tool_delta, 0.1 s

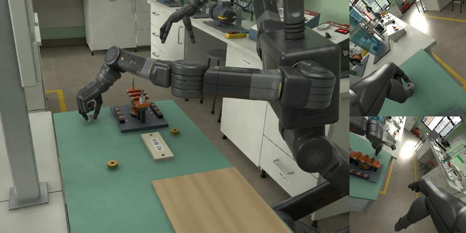R 20 338 1426, 0 100 0, -100 0 0, 96, tips 15 -12 123, 21 106 124, 4 106 125, -13 107 122, -28 104 102. L -277 536 1142, 0 100 0, 94 0 33, 4, tips 15 -32 124, 16 -58 125, 6 -43 70, -10 -40 62, -21 -40 57. Base. Camera 556, 1 42 91, 100 -2 0

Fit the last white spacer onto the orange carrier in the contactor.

R500500500 L500501492500500500496t501488496i502512496m500500498r500500497l500500498 B500500500
